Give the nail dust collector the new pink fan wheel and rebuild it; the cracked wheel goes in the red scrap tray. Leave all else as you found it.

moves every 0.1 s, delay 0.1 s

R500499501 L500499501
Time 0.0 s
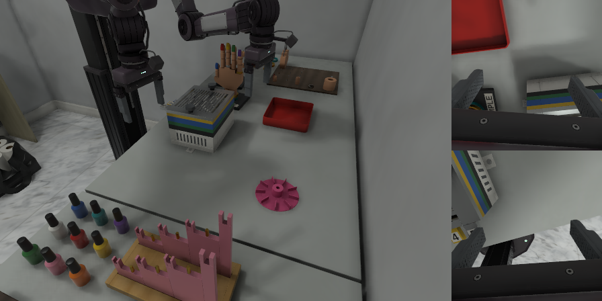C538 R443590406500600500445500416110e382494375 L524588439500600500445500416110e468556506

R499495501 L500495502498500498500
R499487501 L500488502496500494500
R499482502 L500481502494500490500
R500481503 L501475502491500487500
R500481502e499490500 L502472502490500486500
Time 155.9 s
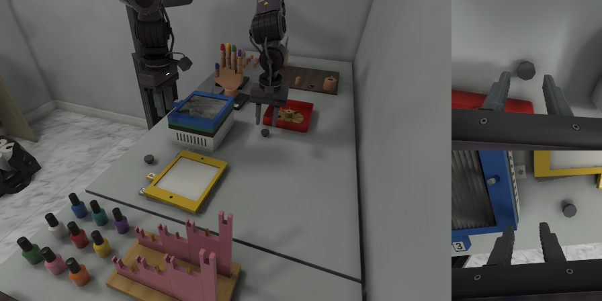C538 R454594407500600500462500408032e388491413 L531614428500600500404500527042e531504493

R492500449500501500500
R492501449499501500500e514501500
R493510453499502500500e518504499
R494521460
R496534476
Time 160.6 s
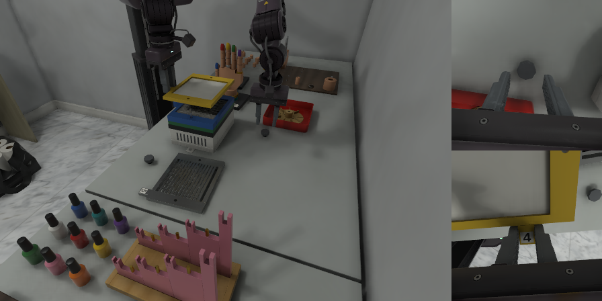C538 R456586432500600500465500406019e391488413 L532614428500600500404500527042e531504493

R499507502
R499502501
hold
hold
R501503501
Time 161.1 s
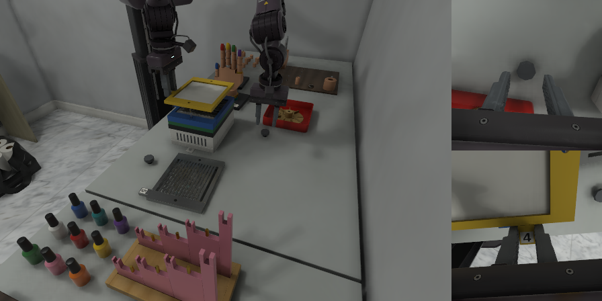C538 R456589432500600500465500406019e391489413 L531614428500600500404500527042e531504493

R501507501
R500510501
R500510501
R500511501
R499510501
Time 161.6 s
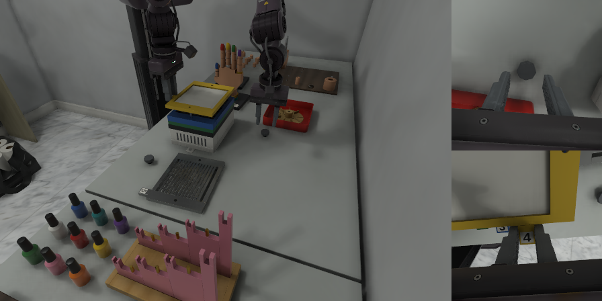C538 R456594432500600500465500406019e393493413 L532614428500600500404500527042e531504493

R499505501
R500502501
hold
hold
R500504501
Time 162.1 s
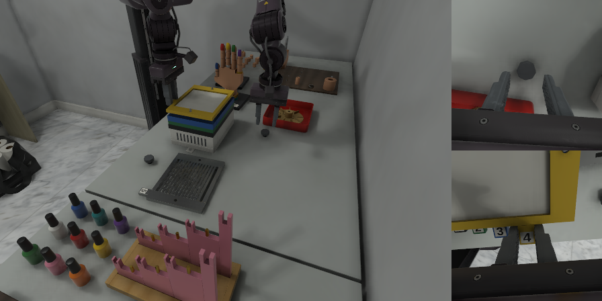C538 R456596432500600500465500406019e393494413 L532614428500600500404500527042e531504493

R500509501500500499513
R499507501
hold
hold
hold
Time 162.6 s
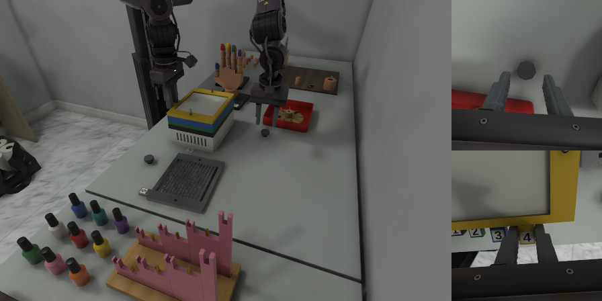C538 R456599432501600500465500406032e393495412 L531614428500600500404500527042e531504493

hold
hold
hold
R500488502
R500478501e501487501
R500480499
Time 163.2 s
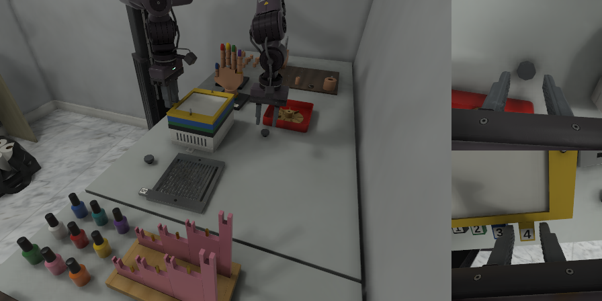C538 R456594432501600500465500406032e392492413 L531614428500600500404500527042e531504493

R499488497
R498494488500499500500
R497497477
R494499464500499501500
R493500454
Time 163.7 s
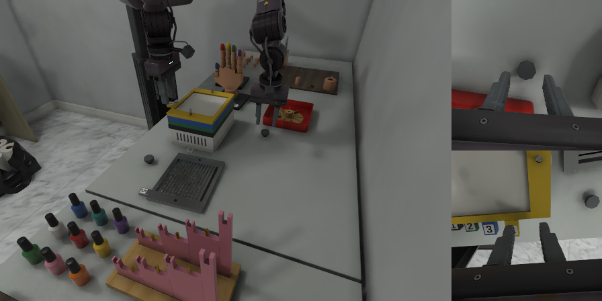C538 R455591422500600500466500406032e388490413 L532614428500600500404500527042e531504493

R493499450500499500500
R493499449499498500500e498498500
R493499448e504497500
R493499449499499500500e509498500
R493499449500499500500
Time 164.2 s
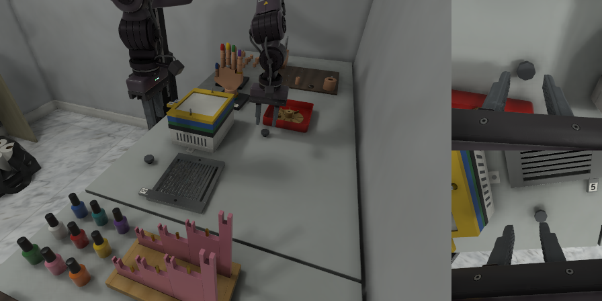C538 R451591393500600500468500405032e387489413 L531614428500600500404500527042e531504493

R493499449500499500500
R493503450499499500500
R494508453499498500500
R495521463
R497534476
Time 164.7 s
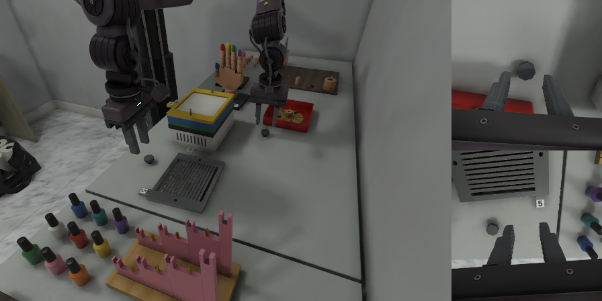C538 R448596366500600501471501404032e397494413 L531614428500600500404500527042e531504493

R498542489
R499544498
R499538502
R500529503499500500500
R500515503
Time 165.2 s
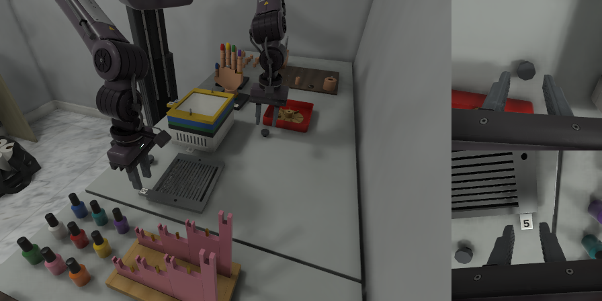C538 R447618363500600500471500404032e407509415 L531614428500600500404500527042e531504493

hold
hold
hold
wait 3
R499498503
hold
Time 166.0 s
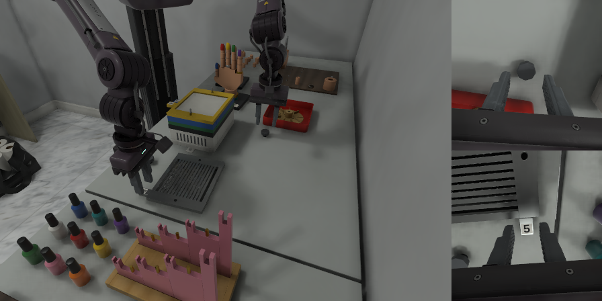C538 R447619363500600500471500404032e407510415 L531614428500600500404500527042e531504493

hold
R499499503
hold
R499503502
R499511502
R499515503
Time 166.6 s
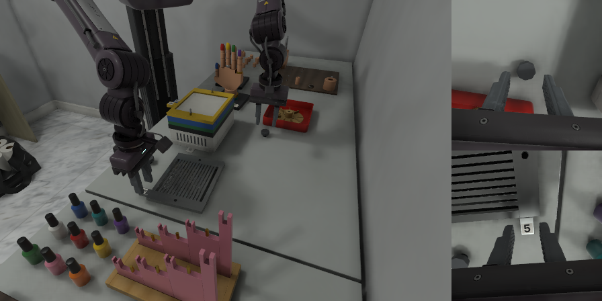C538 R447620363500600500471500404032e408512416 L531614428500600500404500527042e531504493

R499513503
R499507502
R498502503
R499499503
hold
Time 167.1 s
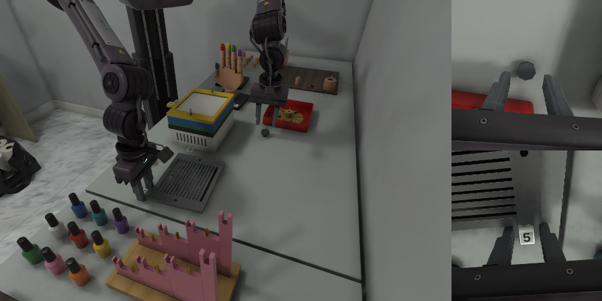C538 R447626363500600500471500404032e410515418 L531614428500600500404500527042e531504493

R499499502500500500468
hold
hold
R499499503
hold
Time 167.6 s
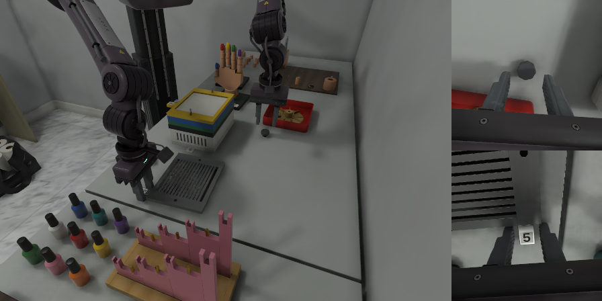C538 R447626363500600500471500404022e411516418 L531614428500600500404500527042e531504493

hold
hold
hold
R499486503
R499472503
R500458502
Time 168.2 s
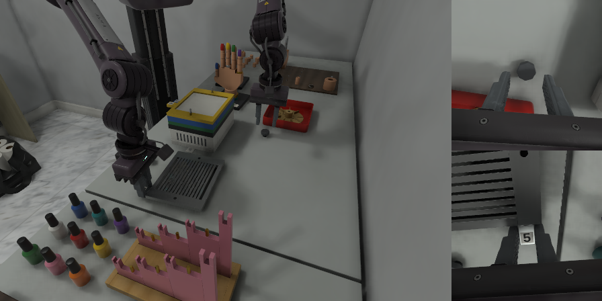C538 R447620363500600500471500404019e407511416 L532614428500600500404500527042e531504493

R499450503
R499446502
R500447504
R501450511e488472499
R502455520500501500500e486473500
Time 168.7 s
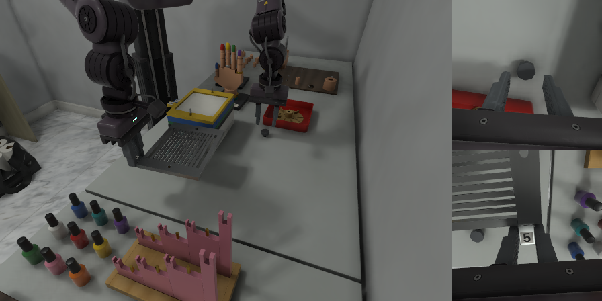C538 R447593365500600500471500404019e396494413 L531614428500600500404500527042e531504493

R503470534
R504486546501502500500
R505494552
R505498553
R505499552501501499500
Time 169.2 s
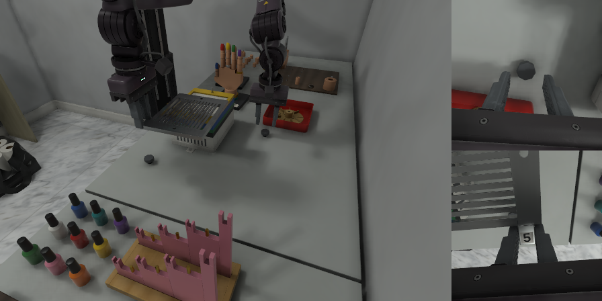C538 R449585388500600499469499405019e384489413 L531614428500600500404500527042e531504493

R505499552501502500500e495501500
R506499553e502499500
R506499552500501499500e503500500
R505499548500501499500
R504499541501501499500
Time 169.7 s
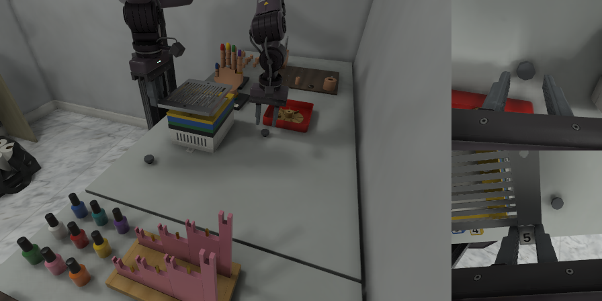C538 R452585415500600499466499406019e383489413 L531614428500600500404500527042e531504493

R502501529
R501503516
R501507508
R501510504
R500507502
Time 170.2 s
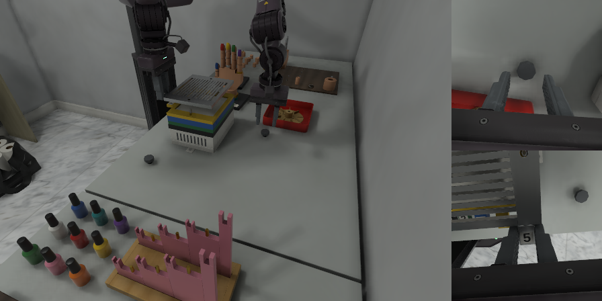C538 R453588424500600500465500406019e385491413 L531614428500600500404500527042e531504493

hold
hold
hold
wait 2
R501499500
hold
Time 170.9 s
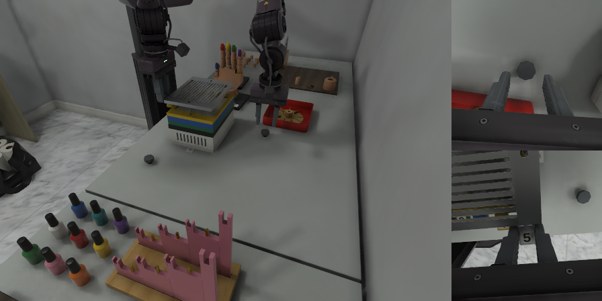C538 R452589423500600500465500406019e385492413 L532614428500600500404500527042e531504493

hold
hold
R500503501500501499500
R501508501
R500510501
